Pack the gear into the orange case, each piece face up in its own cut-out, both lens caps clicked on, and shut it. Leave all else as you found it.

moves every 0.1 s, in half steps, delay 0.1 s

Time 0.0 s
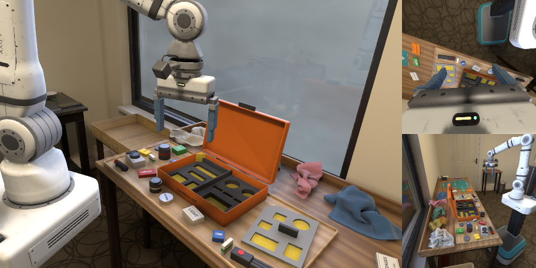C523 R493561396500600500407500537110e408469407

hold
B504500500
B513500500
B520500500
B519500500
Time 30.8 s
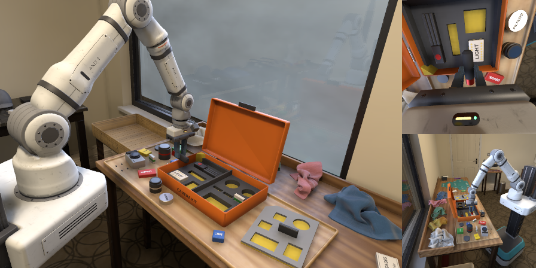C523 R488633509500600500428500431023e451499469

R579524483
R546546491
R520560496
R503552500
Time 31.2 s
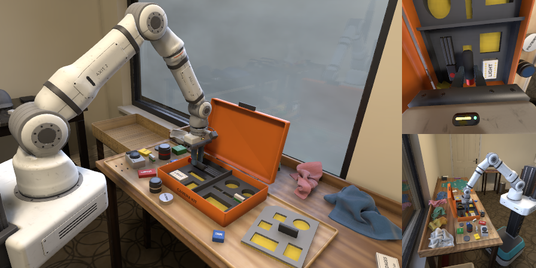C523 R502640506500600500428500431023e461506467

R500532500500500500500
R500512500
hold
hold
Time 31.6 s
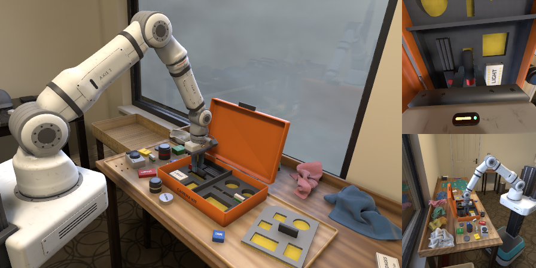C523 R502646506500600500428500431023e465511470

R497500500
R499504501
R500508500
R500510500
R500510500
R500510500
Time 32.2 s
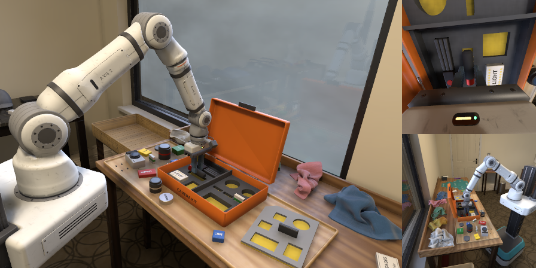C523 R502648506500600500428500431023e465512470

R500510500
R500510500
R500510500
R499510499
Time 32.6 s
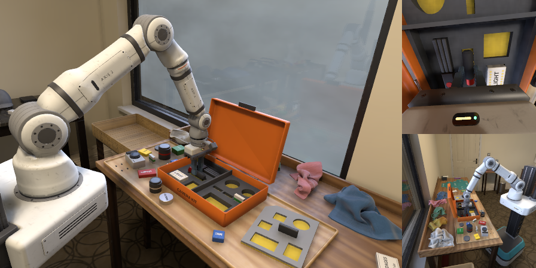C523 R502650506500600500428500431023e466514471

R499508499
hold
R500500500
R500500500
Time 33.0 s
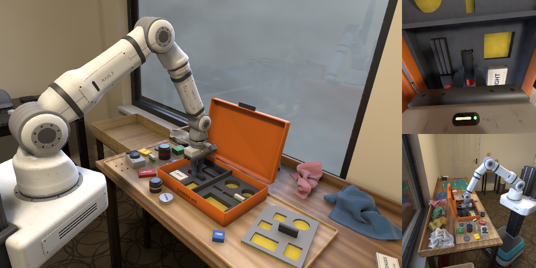C523 R502652506500600500428500431023e466515472

hold
R500500500500500500510
R500500500500500500508
hold
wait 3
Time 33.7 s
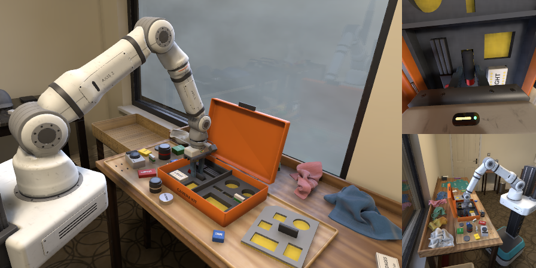C523 R502652506500600500428500431031e466515472

R499488501
R493470505
R474444517500502500500
R449426532500504500495
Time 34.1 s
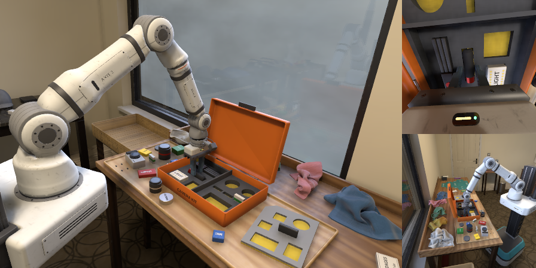C523 R502649507500600500428500431031e465513471

R420436551500506500500
R398462563500508500500
R388484571499508501500
R387494572500508500500
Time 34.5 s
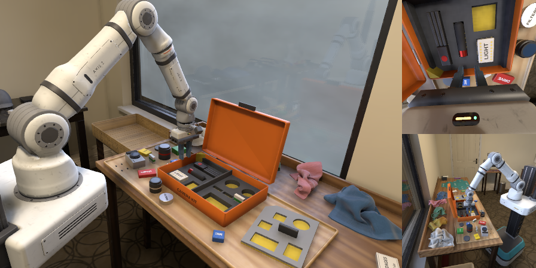C523 R486637516500600500425500434026e452503473

R387500572500508500500
R389500569501508501500
R405502562501508501500
R425504548
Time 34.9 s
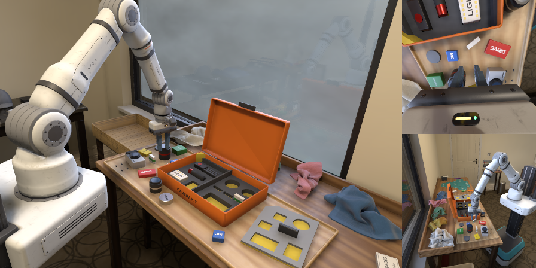C523 R462636531501600500421500439026e438503482

R456516527499504501500
R481528512
R496530504501500501500
R500524500
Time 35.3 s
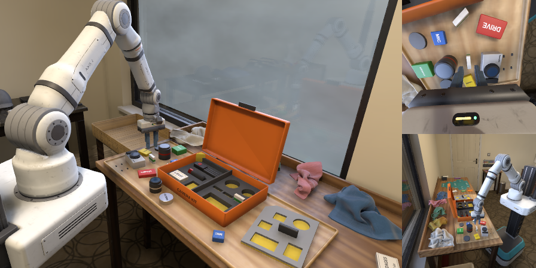C523 R450639538500600499419500441026e432506488

R501512499
hold
R500500500
hold
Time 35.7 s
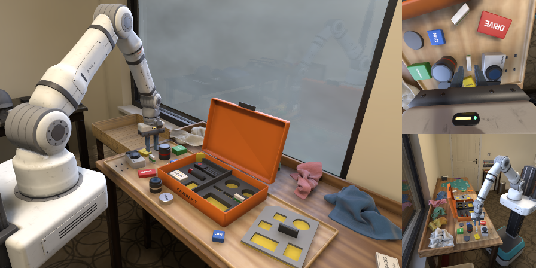C523 R451643538500600500419500441026e433508489

hold
R500502500
R500508500
R500520500
R501532501
R503538500
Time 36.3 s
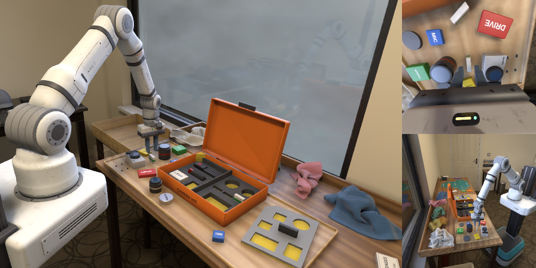C523 R450645538500600500419500441026e433509490

R501534499
R499524499
R499514501500502500474
R500506500
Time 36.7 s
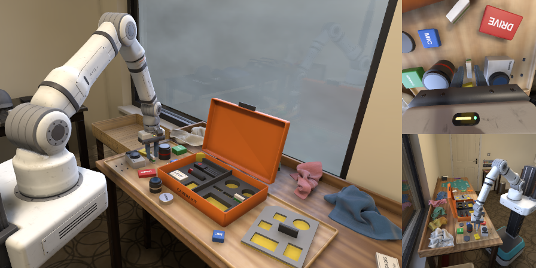C523 R451652538500600500419500441026e434514493

R501500499500500500500
hold
hold
hold
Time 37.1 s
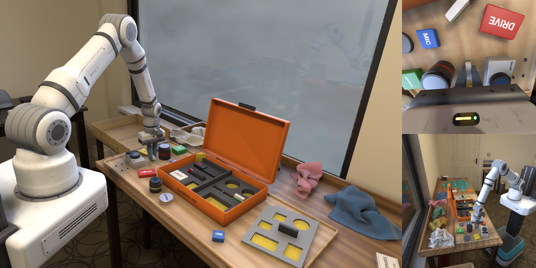C523 R451653538500600500419500441011e435515493

hold
hold
R500486500
R504470496
R525440479
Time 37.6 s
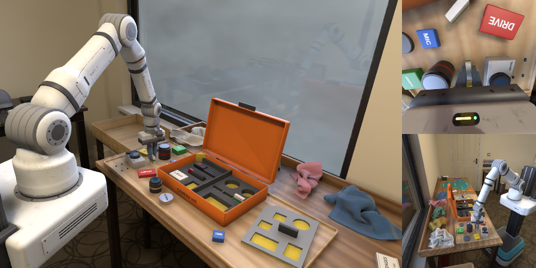C523 R451652538500600500419500441011e434514493

R548416460500498500500
R574420438500496500500
R593444423500494500500
R603472415499494501500
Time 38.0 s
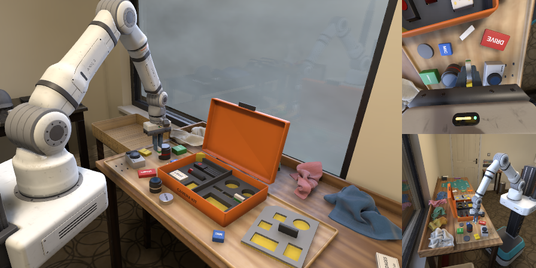C523 R460637530500600500420500440011e438503482

R606490412499494499500
R608498412499494499500
R608500412499494499500
R607502411499494499500
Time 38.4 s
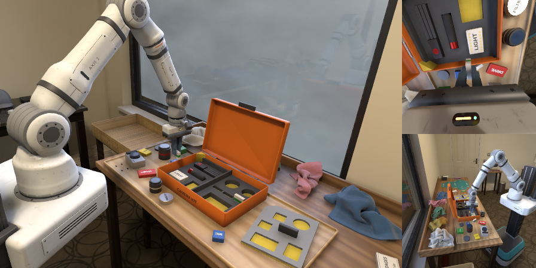C523 R483633512499600500423500437011e450499470

R607500411499494499500
R606500412499494499500
R604500414500494500500
R593502426501494499500
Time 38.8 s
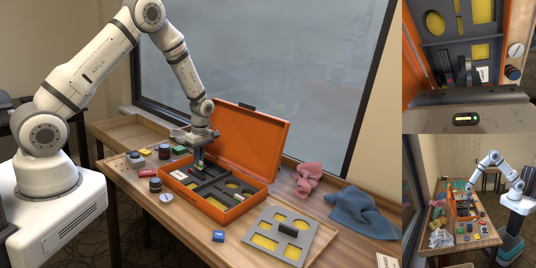C523 R506633494499600500426499433011e463501459

R574506441
R544524464499498499500
R518544484
R506544497
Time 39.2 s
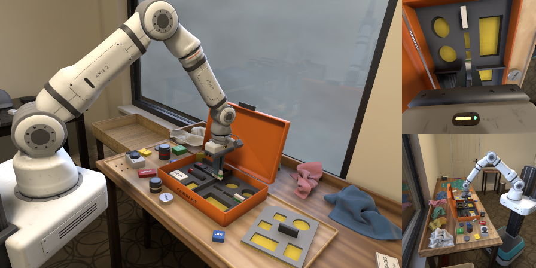C523 R522635481499600500428500431011e472505452

R500532500
R499516501
hold
hold
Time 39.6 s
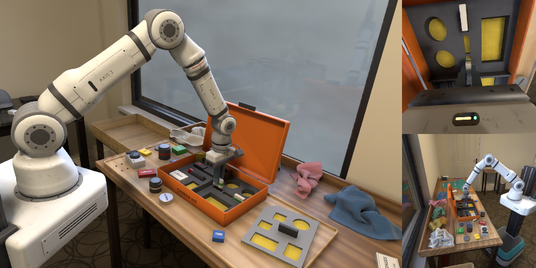C523 R523643481500600500428500431011e475510453

hold
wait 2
R499502499
R500506497500498500500
R500510497
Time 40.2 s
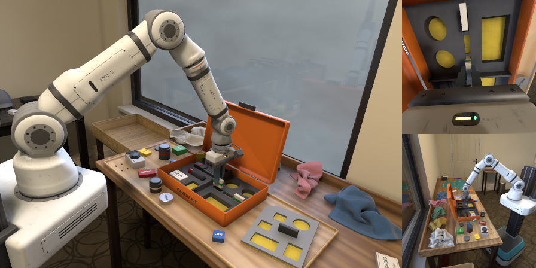C523 R522643481500600500428500431011e475510453

R500510500
R500510500
R500512500
R500512500
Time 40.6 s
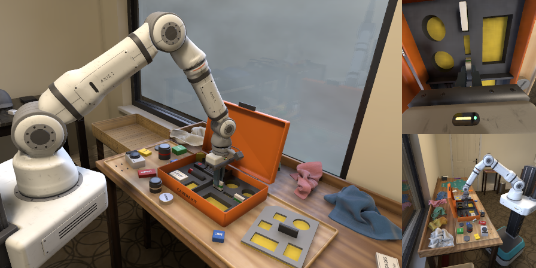C523 R523645480500600500428500430011e476511454

R500510500
R500510500
R500510500
R500508500
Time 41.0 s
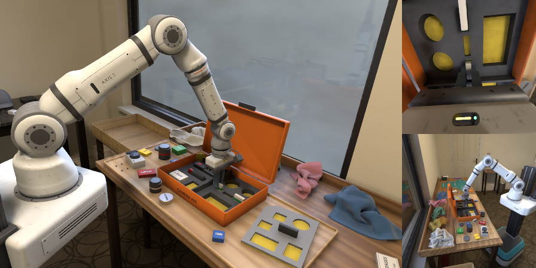C523 R522648480500600500428500430011e477513454

hold
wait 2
R500500500500500500510
R500500500500500500507
hold
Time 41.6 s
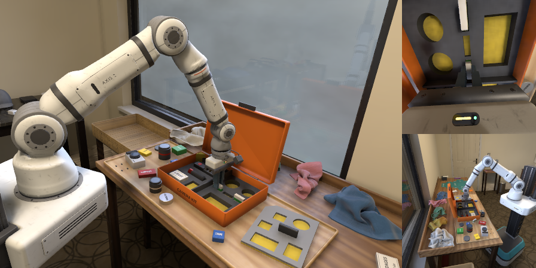C523 R523649481500600500428500430011e477514455

hold
hold
hold
R500484500
R497466500
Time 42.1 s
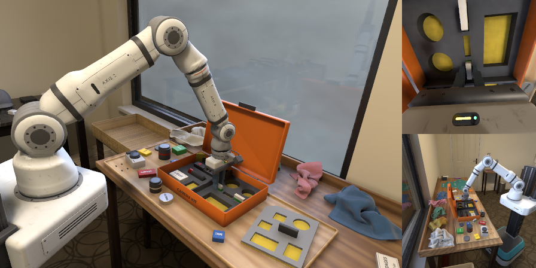C523 R523649481500600500428500430018e477514455

R488446508
R471436517500502500500
R438452538500504500500
R407478556500506500540
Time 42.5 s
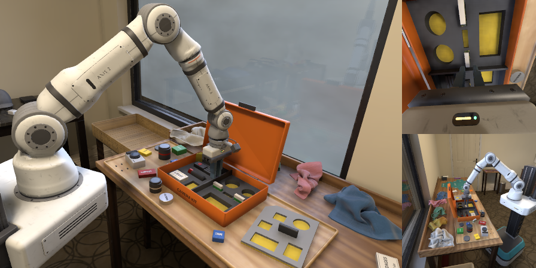C523 R518637483500600500428500431018e472506454

R389496569500506500540
R381500572500508500540
R378500573500508500540
R380500574500506500539
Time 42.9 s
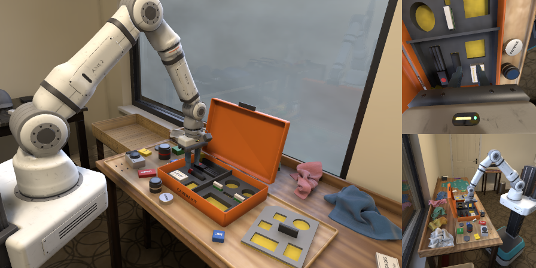C523 R494636497501600500424500435037e459500462

R380500574501506501500
R380500574501506501500
R378500573500506503500
R378500575500506503500
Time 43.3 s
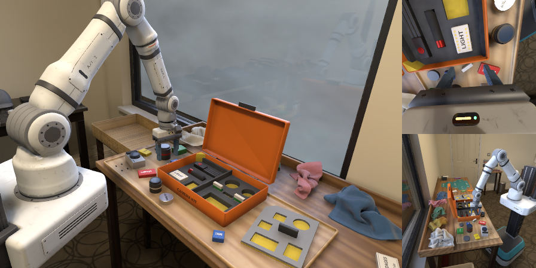C523 R468636513501600500421500438072e445498472

R378500575501508501500
R381500572500508500500
R394500565500506500500
R414502554501504501500
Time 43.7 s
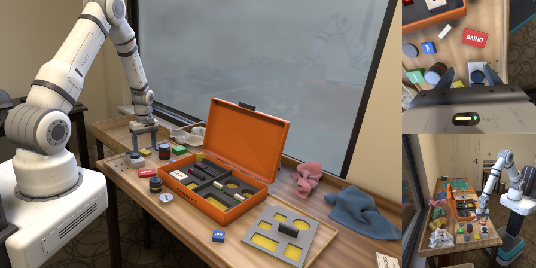C523 R442636528501600499418500443072e429498481

R446508535501504501500
R475514515
R495516506
R501514501
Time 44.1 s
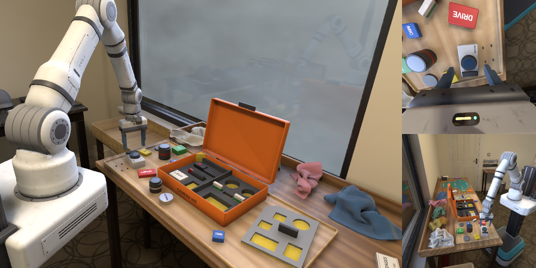C523 R432638534501600499417500445072e421501486

R500508500
hold
hold
hold
R501504499
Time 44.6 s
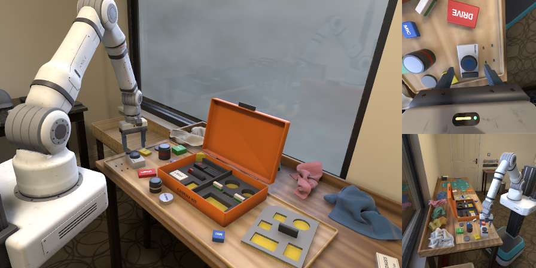C523 R432640534500600500417500445072e422502487

R501512499
R500524500
R501536501500502500500
R500542500
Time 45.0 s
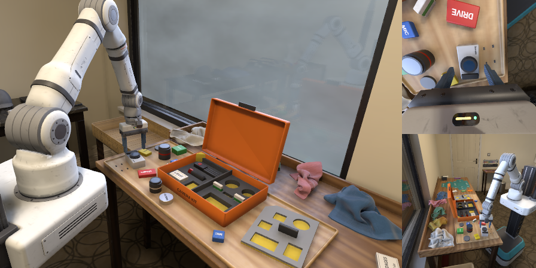C523 R432642534500600500417500445072e422504489

R500540500
R500528500
R500516500500500500460
R500506500500500500460
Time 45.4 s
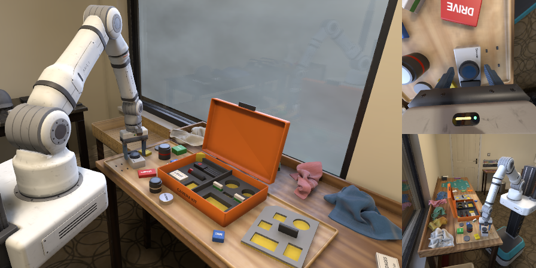C523 R432650534500600500416500445072e423509493

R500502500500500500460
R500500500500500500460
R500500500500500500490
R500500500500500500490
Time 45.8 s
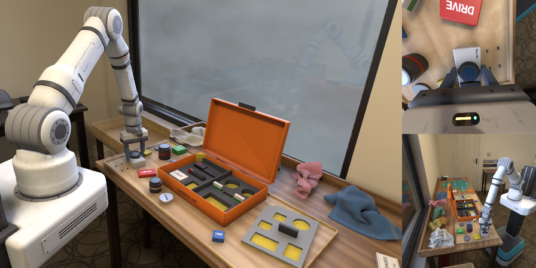C523 R432651534500600499416500445058e423510494

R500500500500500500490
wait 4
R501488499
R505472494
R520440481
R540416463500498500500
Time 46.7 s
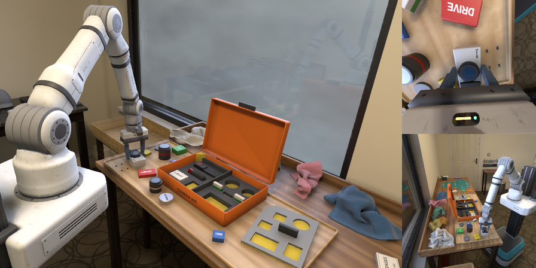C523 R433649534500600499416500445058e423508492

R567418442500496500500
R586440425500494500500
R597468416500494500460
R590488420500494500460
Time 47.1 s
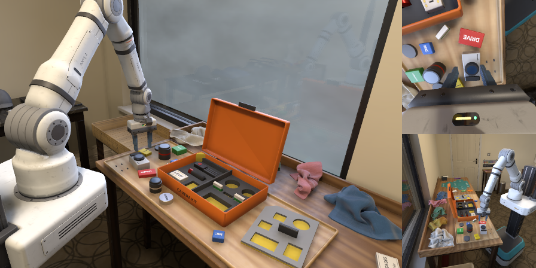C523 R446633523500600500418500443048e429495478

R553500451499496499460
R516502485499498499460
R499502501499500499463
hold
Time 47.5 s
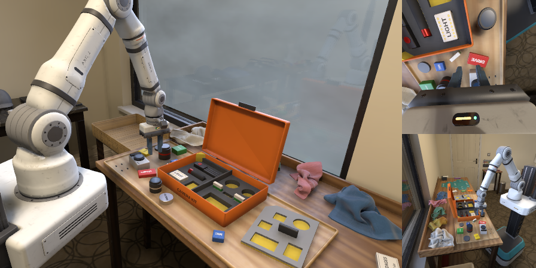C523 R458632512500600500420500440028e436493472

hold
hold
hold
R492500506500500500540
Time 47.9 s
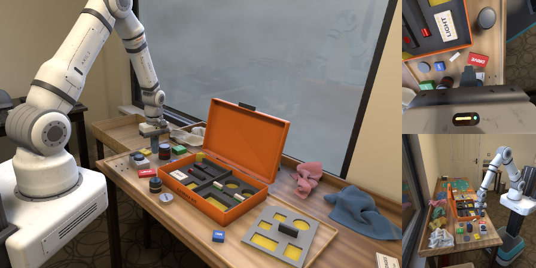C523 R458632512500600500419500441000e436493472

R478498518500502500540
R452498543500504500540
R430500564500504500540
R421500571500504500540
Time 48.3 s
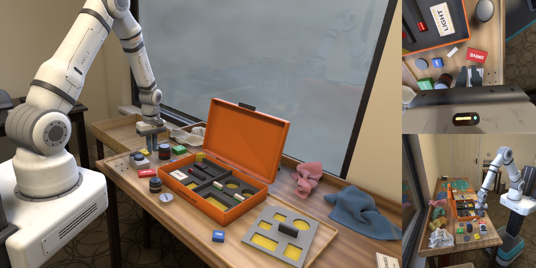C523 R453632516500600500419500442016e433493474

R427504564501504501540
R453518541501502501539
R480532519
R495534506
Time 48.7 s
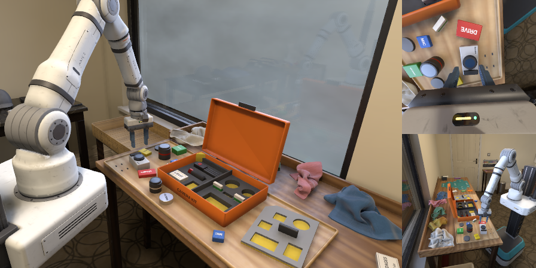C523 R439634529501600500417500444052e425497481

R499528501
R499516499
hold
hold
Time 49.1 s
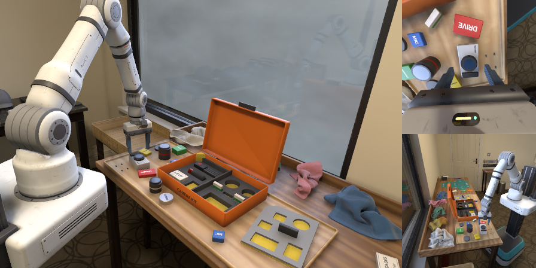C523 R438640530500600500417500444073e425501485

R501504499
R500512500
R500526500
R500536500
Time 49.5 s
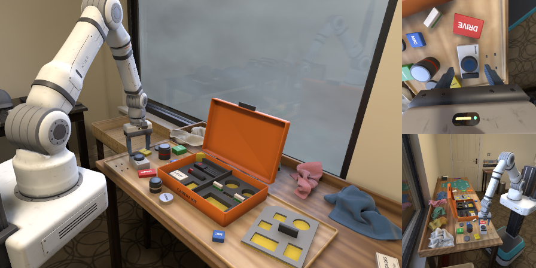C523 R438641530500600500417500444073e426502486

R500542500
R500540500
R500530500
R500516500500500500460
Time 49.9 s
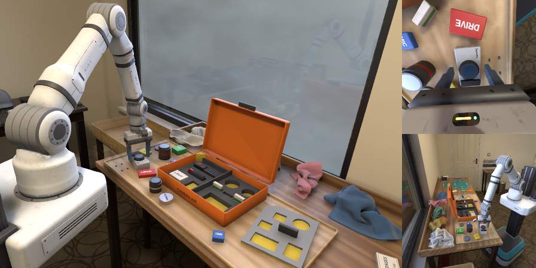C523 R438650530500600500417500444073e427507491

R500506500500500500460
R500502500500500500460
R500500500500500500460
R500498500500500500460
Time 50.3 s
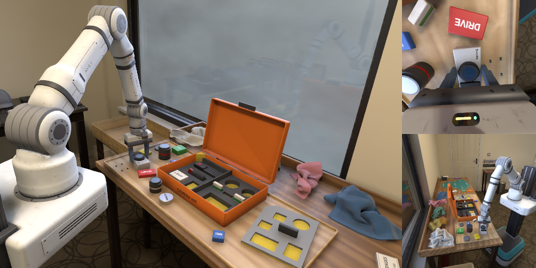C523 R438651530500600500417500444058e427509492

R500498500500500500490
R500498500500500500490
R500498500500500500490
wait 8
R500486497
R503472494
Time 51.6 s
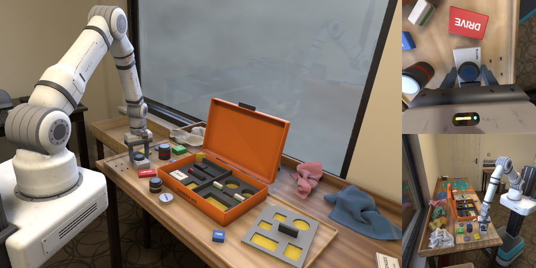C523 R438651530500600500417500444058e427509492

R516444485
R536418470500498500500
R560410447500496500500
R579418429500496500500
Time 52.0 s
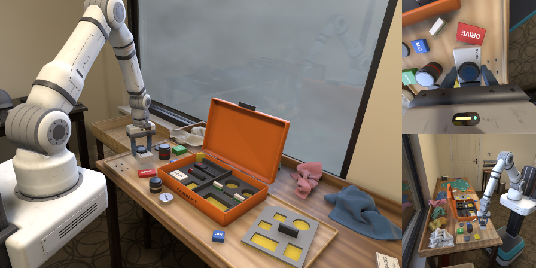C523 R443638525500600500418500443058e428501484

R590444420500496500500
R594472416500494500500
R597490413499494499500
R599496414499494499500
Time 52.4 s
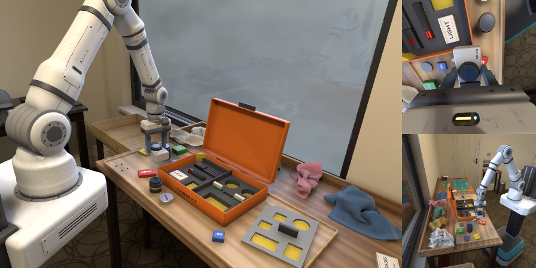C523 R462628509500600501420500440058e436491469

R597500413499494499500
R596500414500494500500
R596500414500494500500
R599500414499494499500
